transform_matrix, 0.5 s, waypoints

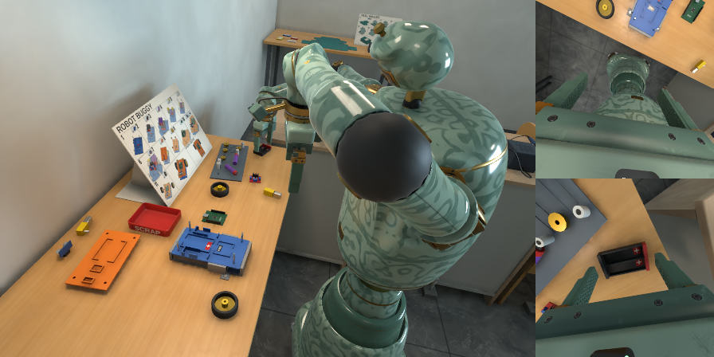R 383 -560 35, 0 0 -100, -52 -85 0, 90. L 333 102 350, 0 0 -100, 0 -100 0, 110. Base. Camera 413 679 728, -4 -82 -57, -100 -1 9
right matrix: 0.853 -0.521 0.003 0.383 -0.521 -0.853 -0.005 -0.560 0.005 0.003 -1.000 0.035; gripper: 0.090
left matrix: 1.000 0.001 -0.001 0.333 0.001 -1.000 0.000 0.102 -0.001 0.000 -1.000 0.350; gripper: 0.110
base: 0.000 0.000 0.000

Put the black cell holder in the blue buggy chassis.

right matrix: 0.858 -0.514 0.002 0.383 -0.514 -0.858 -0.005 -0.560 0.005 0.003 -1.000 0.018
